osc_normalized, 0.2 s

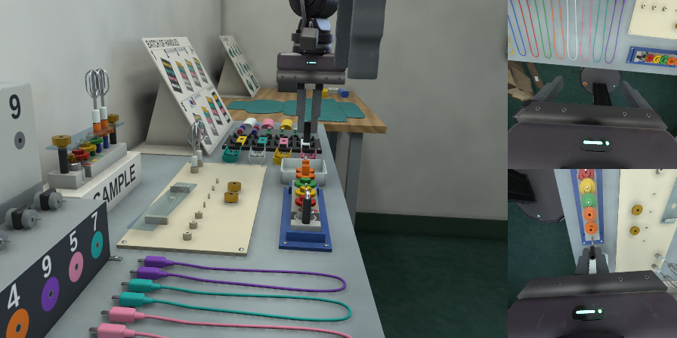R 388 -239 932, 0 0 -100, 100 -1 0, 11. L 366 130 1063, 0 0 -100, 0 -100 0, 110. Base. Camera 416 529 1082, 8 -95 -29, -100 -9 2

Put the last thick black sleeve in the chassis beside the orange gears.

[0.000, 0.003, -0.092, 0.000, 0.000, 0.000, 0.85, 0.000, 0.000, 0.000, 0.000, 0.000, 0.000, -1.00, 0.000, 0.000, 0.000]
